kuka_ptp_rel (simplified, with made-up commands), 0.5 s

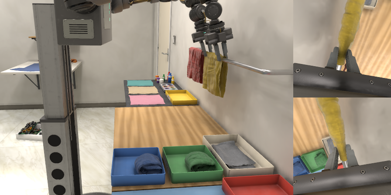R joints 105 3 -112 72 -67 6 65, 655 -58 407, 28 2 -96, 96 9 28, 21. L joints 105 18 -112 87 -62 2 75, 638 124 407, 29 -11 -95, -96 -9 -28, 20. Torso joints 941. Base. Camera 289 -1168 537, 2 96 -28, 100 -2 1

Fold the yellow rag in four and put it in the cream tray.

R: PTP_REL {A1 0.70, A2 0.45, A3 0.58, A4 1.01, A5 -0.67, A6 0.23, A7 0.50}
R: GRIP(15.8)
L: PTP_REL {A1 0.70, A2 0.25, A3 0.42, A4 0.67, A5 -0.67, A6 0.35, A7 0.40}
L: GRIP(16.6)
